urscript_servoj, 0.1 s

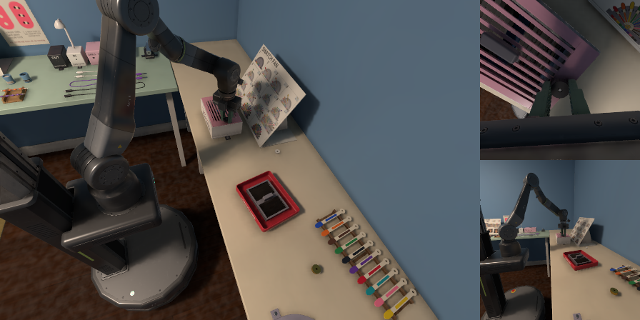R joints -29 38 85 0 56 169, 529 184 96, 0 0 -100, 64 -77 0, 24. Torso joints 411. Base. Camera 265 -517 749, 28 56 -78, 93 -37 7
servoj([-0.5041, 0.6665, 1.4914, -0.0010, 0.9807, 2.9544])
rq_move(199)
set_torso([0.411])
set_base([0.000, 0.000, 0.0000])

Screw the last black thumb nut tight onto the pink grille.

servoj([-0.5044, 0.6692, 1.4886, -0.0012, 0.9817, 2.9506])
rq_move(169)
set_base([0.000, 0.000, -0.0002])
